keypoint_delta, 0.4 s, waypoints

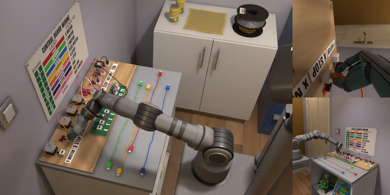R -331 1053 745, -68 73 3, -22 -17 -96, 0, tips 13 33 104, 18 52 106, 6 37 53. Base. Camera 1960, 0 74 68, 100 0 0

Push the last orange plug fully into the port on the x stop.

R499509500502501499502502499t507518492i498479491m500500501 B500500500
